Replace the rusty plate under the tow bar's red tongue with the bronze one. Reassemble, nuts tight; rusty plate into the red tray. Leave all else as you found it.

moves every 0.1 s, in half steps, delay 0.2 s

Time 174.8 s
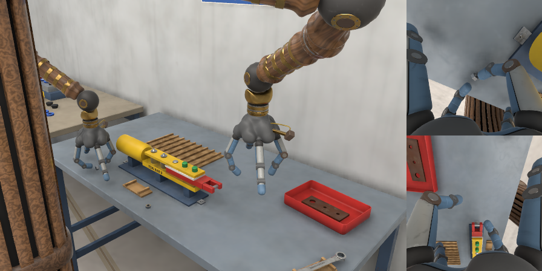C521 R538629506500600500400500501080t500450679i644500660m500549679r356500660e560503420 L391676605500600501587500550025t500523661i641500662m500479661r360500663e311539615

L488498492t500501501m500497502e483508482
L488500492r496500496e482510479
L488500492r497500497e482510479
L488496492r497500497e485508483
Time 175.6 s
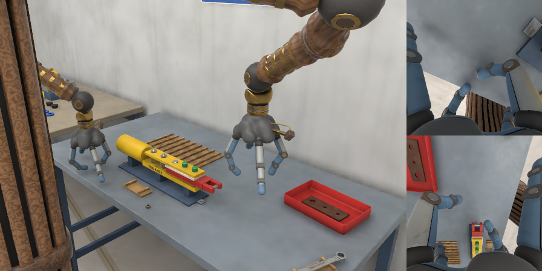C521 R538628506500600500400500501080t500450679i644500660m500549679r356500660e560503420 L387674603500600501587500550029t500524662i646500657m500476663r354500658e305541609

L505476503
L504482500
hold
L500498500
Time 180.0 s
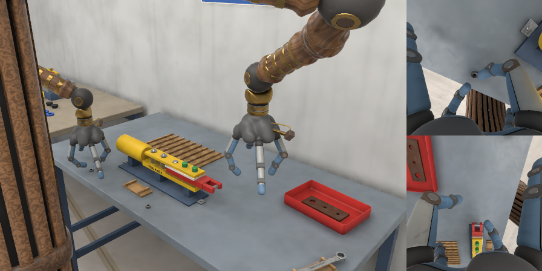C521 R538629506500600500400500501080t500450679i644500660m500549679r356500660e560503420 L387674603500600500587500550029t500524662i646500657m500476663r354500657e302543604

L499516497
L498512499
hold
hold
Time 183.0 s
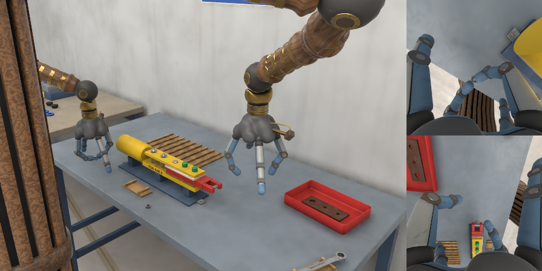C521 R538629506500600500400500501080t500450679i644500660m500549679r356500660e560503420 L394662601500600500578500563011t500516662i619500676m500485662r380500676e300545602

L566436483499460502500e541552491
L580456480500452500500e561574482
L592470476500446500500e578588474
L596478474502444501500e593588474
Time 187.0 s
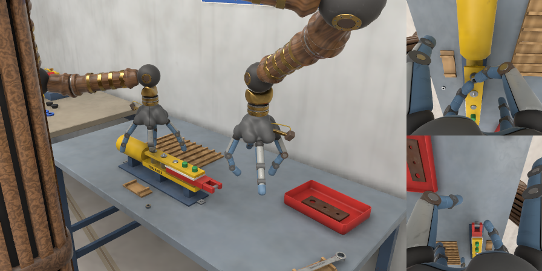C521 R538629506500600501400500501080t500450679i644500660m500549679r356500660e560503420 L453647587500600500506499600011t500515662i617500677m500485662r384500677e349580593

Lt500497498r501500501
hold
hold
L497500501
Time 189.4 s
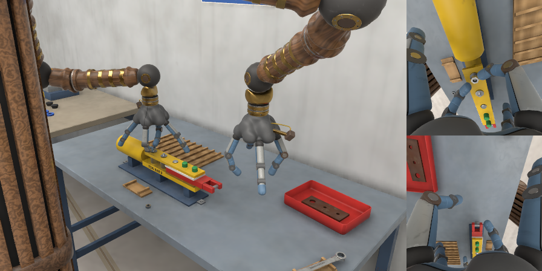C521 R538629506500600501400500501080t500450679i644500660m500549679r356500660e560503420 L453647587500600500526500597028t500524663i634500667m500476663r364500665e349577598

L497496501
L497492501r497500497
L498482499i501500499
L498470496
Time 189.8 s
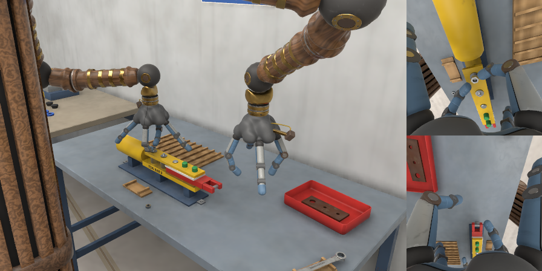C521 R538629506500600501400500501080t500450679i644500660m500549679r356500660e560503420 L453646587500600500526500597028t500524663i645500658m500476663r358500661e349577598

L496470481500504500500
L497480457499508502500r495500496
L496496428499512502500
L495510404500514500500r497500497e516516482
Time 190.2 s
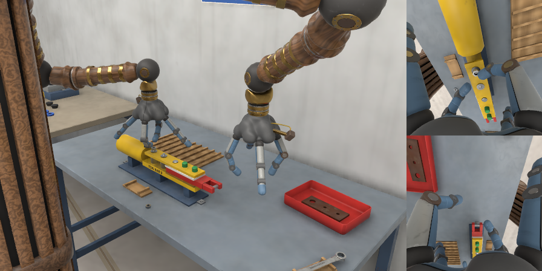C521 R538629506500600500400500501080t500450679i644500660m500549679r356500660e560503420 L453641582500600500529500596029t500524663i646500657m500476663r356500660e350577599

L495516390500518500500e521520475
L494518387500518500500r501500500e527520477
L494522391500518500500e530520476
L495530397498516499500e531520475
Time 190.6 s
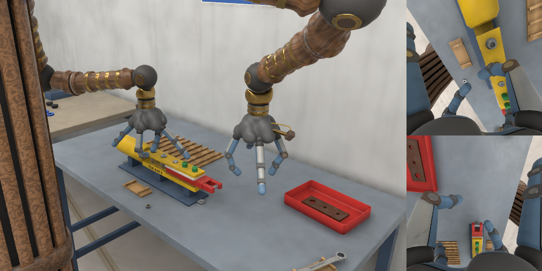C521 R538629506500600501400500501080t500450679i644500660m500549679r356500660e560503420 L452644559500600501540499591029t500524663i646500657m500476663r354500657e355580594

L496550414498514499500r499500500e525518476
L496574433498510499500r500500501e521516475
L495580452500508500500r500500501e514512478
L495576468498506499500e511510483
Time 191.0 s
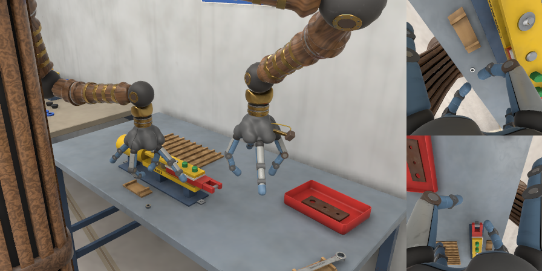C521 R538629506500600501400500501080t500450679i644500660m500549679r356500660e560503420 L452653541500600500549500587029t500524663i646500657m500476663r353500657e359584590

L495556482e505506489
L497530493r499500499
L498512499
L497504501500500500500
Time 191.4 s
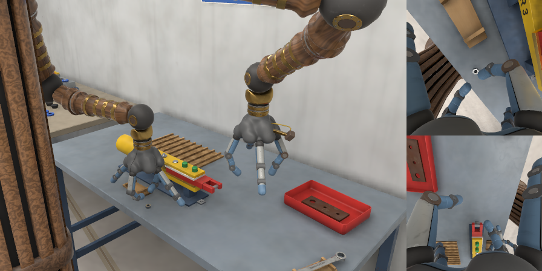C521 R538629506500600501400500501080t500450679i644500660m500549679r356500660e560503420 L452667535500600500552500585029t500524663i646500657m500476663r355500659e362586586

hold
hold
hold
L497506501
L500516500
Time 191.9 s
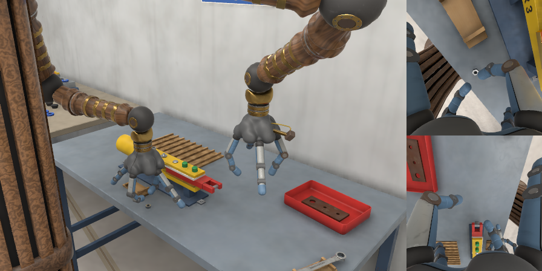C521 R538629506500600501400500501080t500450679i644500660m500549679r356500660e560503420 L452669535500600500552500585029t500524663i646500657m500476663r355500659e362586586

L500526500
L500530500
L500528500
L500524500e501504491
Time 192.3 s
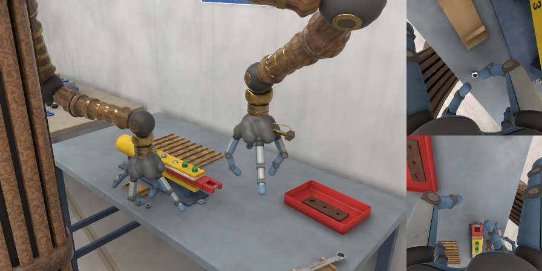C521 R538629506500600501400500501080t500450679i644500660m500549679r356500660e560503420 L452674535500600500552500585029t500524663i646500657m500476663r355500659e363586585

L497518501e498504492
L497510501
L497504501
hold
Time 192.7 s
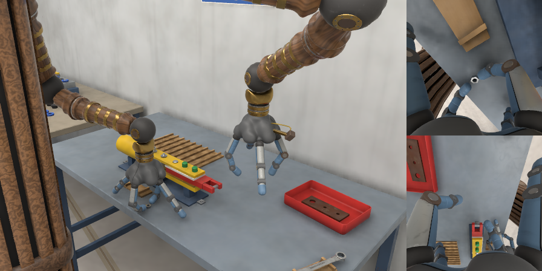C521 R538629506500600501400500501080t500450679i644500660m500549679r356500660e560503420 L452678535500600500552500585029t500524663i646500657m500476663r355500659e363587584

hold
Lt500497500m500503500
Lt500495500m500505500
Lt500495500m500505500
Lt500495500m500506500
Lt500495500m500506500
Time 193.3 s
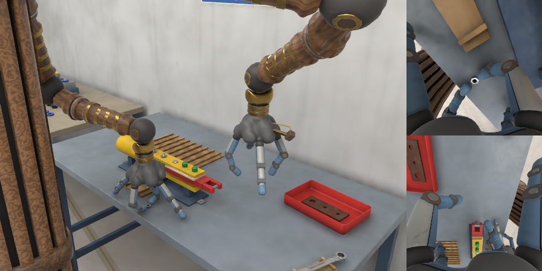C521 R538629506500600501400500501080t500450679i644500660m500549679r356500660e560503420 L452678535500600500552500585022t500520663i646500657m500479663r355500659e363587584

Lt500495500m500506500
Lt500499500m500501499
Lt500498498i498500502m500504497r500500499
Lt500496496i493500506m500507494r504500503
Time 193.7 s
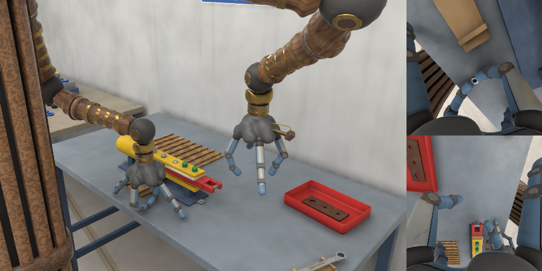C521 R538629506500600501400500501080t500450679i644500660m500549679r356500660e560503420 L452678535500600500552500585013t500516664i646500657m500484664r355500659e363587584

Li492500506r508500506
Li492500506r508500506
Lt500497498i492500506m500505497r505500503
L497502501500502500500i492500505r501500501
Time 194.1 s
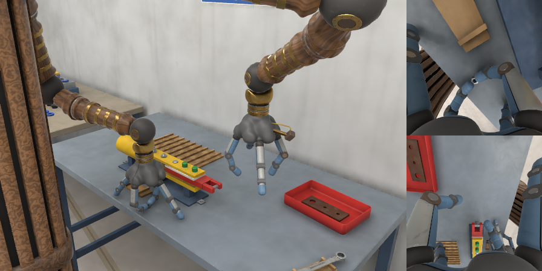C521 R538629506500600501400500501080t500450679i644500660m500549679r356500660e560503420 L453678535500600500552500585011t500515662i638500664m500485662r366500667e363587584

L496502502i492500505m500505497r501500500
Li492500505r501500501
Lt500496498i492500505r503500502
L497500501i492500505r507500504
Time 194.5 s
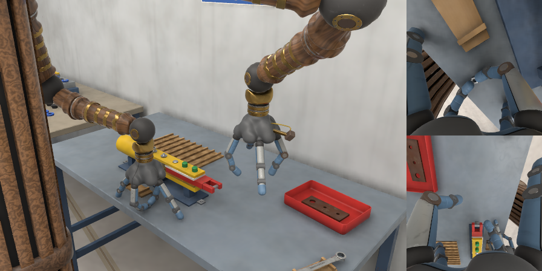C521 R538629506500600501400500501080t500450679i644500660m500549679r356500660e560503420 L453678535500600500553500585011t500515662i633500667m500485662r366500668e363587584

L497494501i492500505r504500503
L498482503500498500500i492500505m500506497r503500502
L499466509500494500500i492500505
L504440517500488500500i492500504e491498503
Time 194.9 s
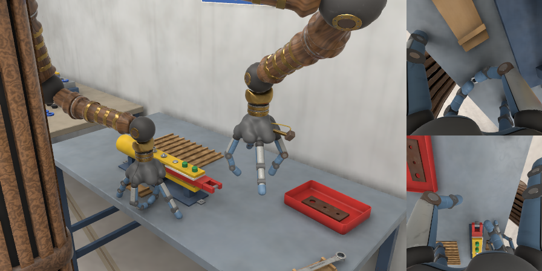C521 R538629506500600501400500501080t500450679i644500660m500549679r356500660e560503420 L452676535500600500552500585011t500515663i626500672m500485663r371500671e363587585

L504422524500486500500i492500504r501500500e488498500
L504412527500484500500e490498501
L505408529500480500500r503500502e494500498
L508414536500476500500r505500503e498504492
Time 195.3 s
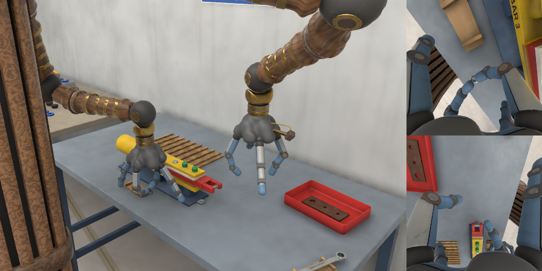C521 R538629506500600501400500501080t500450679i644500660m500549679r356500660e560503420 L454663539501600500545500589010t500515663i618500676m500485663r372500672e360586586

L510422547501472503500e500508486
L513438561501462503500r502500501e502512478
L516456575502452501500r501500500e501514472
L518470578500452500500e503514469
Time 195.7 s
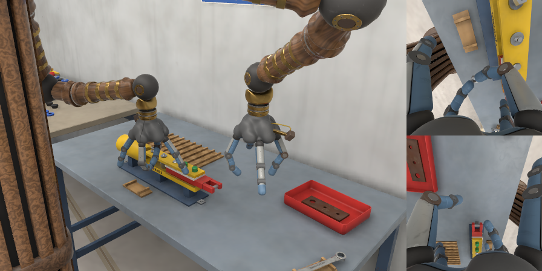C521 R538629506500600501400500501080t500450679i644500660m500549679r356500660e560503420 L456644549500600500526500597010t500515663i616499677m500485663r377500674e359586585

L516482575500454500500r502500501e508514469
L514494564502460501500r504500502e510514473
L510502554503466499500e512512477
L510506544503472499500
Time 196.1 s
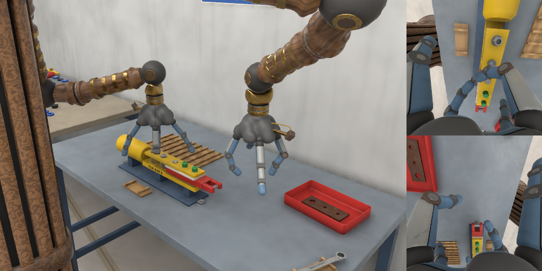C521 R538629506500600501400500501080t500450679i644500660m500549679r356500660e560503420 L461639567500600499486501599010t500515663i616500677m500485663r379500675e359590577

L507508538500476500500
L503504525501484498500r502500500
L499502516503490499500
L498500506r502500501
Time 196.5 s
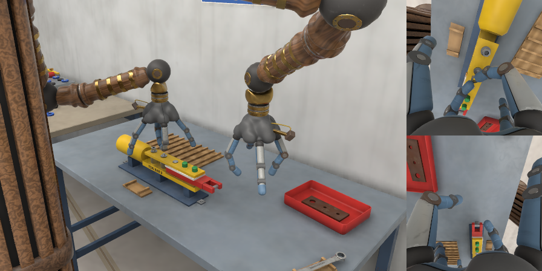C521 R538629506500600501400500501080t500450679i644500660m500549679r356500660e560503420 L463640575499600499469501595010t500515663i616500677m500485663r381500676e361591574

hold
hold
hold
hold
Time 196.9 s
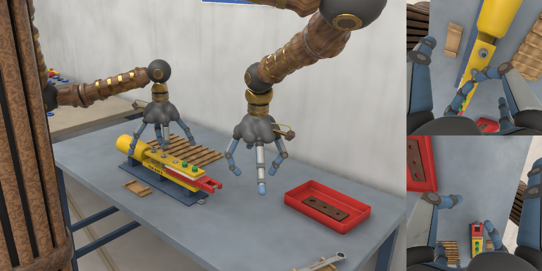C521 R538629506500600501400500501080t500450679i644500660m500549679r356500660e560503420 L463641576500600500467500594010t500515663i616500677m500485663r384500677e361591574

L498506499
L500512500
L500518500
L501520498
L500518500499500497500
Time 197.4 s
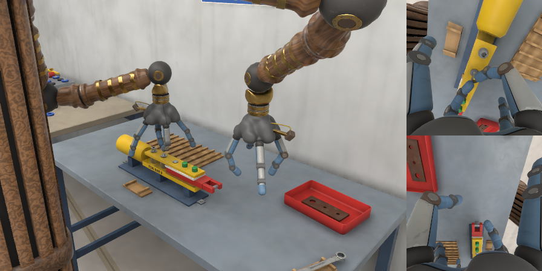C521 R538629506500600501400500501080t500450679i644500660m500549679r356500660e560503420 L464643576499600500467500594010t500515663i616500677m500485663r384500677e361591574

L498514499
L496510500
L496508500500506500500
L497506498500534500500r501500500e504490524
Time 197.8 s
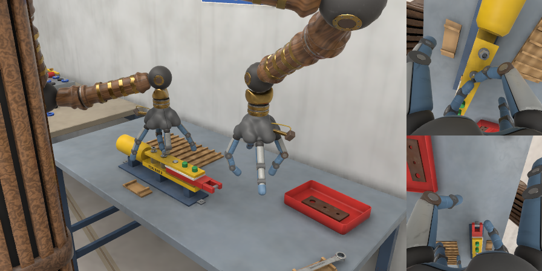C521 R538629506500600501400500501080t500450679i644500660m500549679r356500660e560503420 L464646576500600500467500594011t500515663i616499677m500485663r384500677e361591574

L497506498500562500500
L496504500500576500500
L497504501500574500500m501505497e506466568
L497504501500546500500
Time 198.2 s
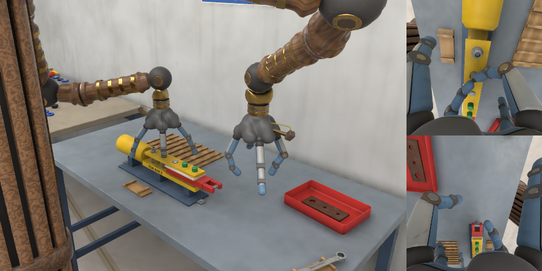C521 R538629506500600501400500501080t500450679i644500660m500549679r356500660e560503420 L464647576500600500498500600011t500516663i616500677m499486663r385500677e360589580

hold
hold
hold
hold
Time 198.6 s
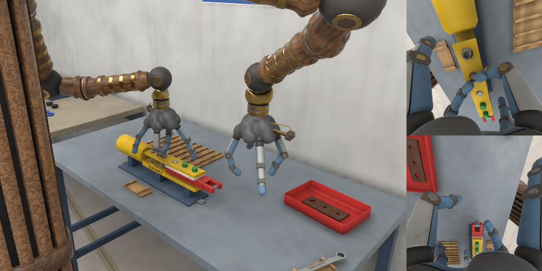C521 R538629506500600501400500501080t500450679i644500660m500549679r356500660e560503420 L464647576500600500526500597011t500515663i616500677m500485662r385500677e361584590

L497500501
hold
hold
hold
L497498501
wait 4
Lt500498499m500503499
Lt500501500m500499500
hold
Lt500502500m500498500
Lt500503500m500497500
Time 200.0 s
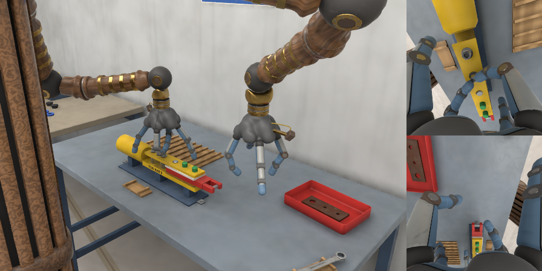C521 R538629506500600501400500501080t500450679i644500660m500549679r356500660e560503420 L464646576500600500526500597012t500516663i616500677m500484663r385500677e361584590

Lt500505500i507500497m500495500r493500497
L497500498t500507500i517500491m500492500r483500491
Lt500506500i520500488m500494500r483500491
Li519500487r484500490
Li514500489r485500489
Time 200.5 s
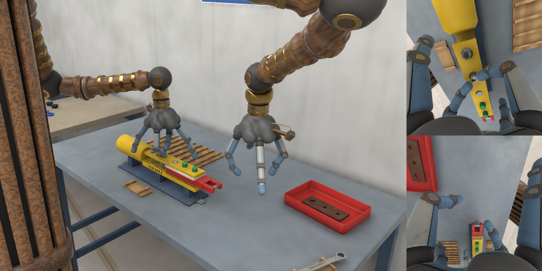C521 R538629506500600501400500501080t500450679i644500660m500549679r356500660e560503420 L464647576500600500526500597022t500521663i623500674m500480663r378500674e361584590

Li510500492r488500490
Lr492500493
Lr496500496
Li502500499
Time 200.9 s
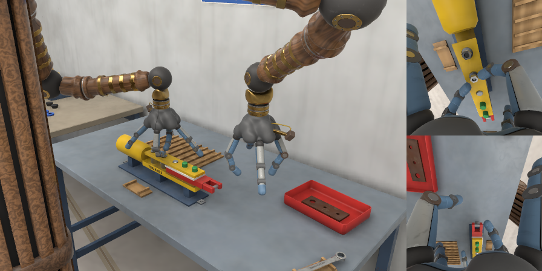C521 R538629506500600501400500501080t500450679i644500660m500549679r356500660e560503420 L464647576500600500526500597029t500524663i644500659m500476663r357500660e361584590

L496490500
L496478500
L497470501r499500500
L497466501
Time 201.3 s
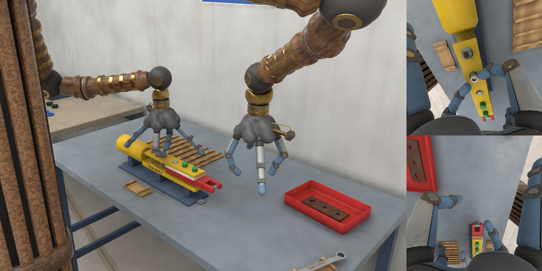C521 R538629506500600501400500501080t500450679i644500660m500549679r356500660e560503420 L464646576500600500526500597029t500524663i646500657m500476663r355500658e361584590

L497470501
L497480501
L498488499
hold
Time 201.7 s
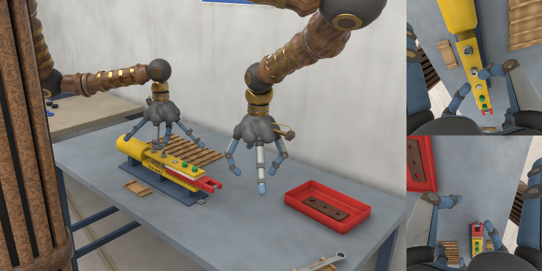C521 R538629506500600501400500501080t500450679i644500660m500549679r356500660e560503420 L464639576500600500526500597029t500524663i646500657m500476663r354500657e362583591

hold
hold
Lt500505504i498500502m500495504r502500502
Lt500523514i489500509m500475515r511500509
Lt500549519i476500516m500446520r524500516
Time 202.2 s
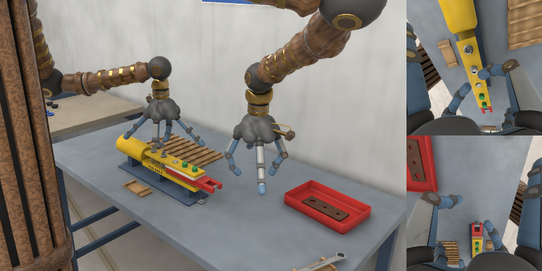C521 R538629506500600501400500501080t500450679i644500660m500549679r356500660e560503420 L464638576500600500526500597029t500524663i646500657m500476663r354500658e362583591

Lt500565513i471500517m500429512r531500518
Lt500557503i474500513m500438501r526500513
Lt500538496
hold
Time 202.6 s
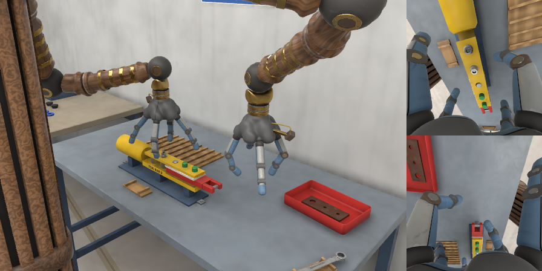C521 R538629506500600501400500501080t500450679i644500660m500549679r356500660e560503420 L464638576500600500526500597167t500592683i617500676m500406683r384500677e362583591

hold
hold
L496498500500484500500t500489500i495501500m500504499r505500500
L496498500500464500500t500487500i489501500m500510500r511500500e503522462
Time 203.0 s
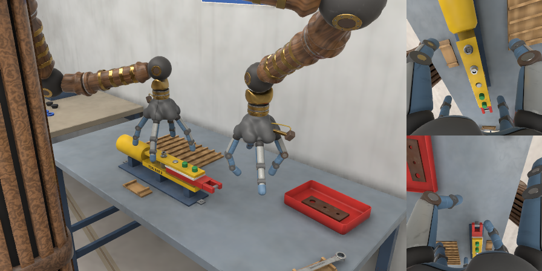C521 R538629506500600501400500501080t500450679i644500660m500549679r356500660e560503420 L464638576500600500526500597196t500610679i610499679m500391679r390500679e362583591

L497498501500438500500t500489500i489500500m500511500r511500500
L497498501500416500500t500494500i489500500m500511500r511500500e508540414
L496498500500404500500t500495500i489500500m500511500r511500500
L496500500500400500500t500496500i489500500m500510500r511500500
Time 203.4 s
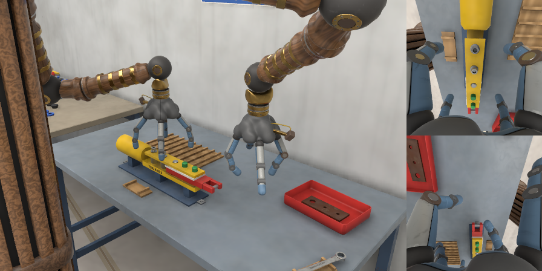C521 R538629506500600501400500501080t500450679i644500660m500549679r356500660e560503420 L464637576500600500490500599176t500596679i599500679m500401679r402500679e362587583

L496500500502398501500t500495500i489500500m500511500r511500500e521530404
L496500500502398501500t500494500i489500500m500511500r511500500
L496500500502400501500t500493500i489500500m500511500r511500500
L497500501502400501500t500492500i489500500m500511500r511500500e522512440
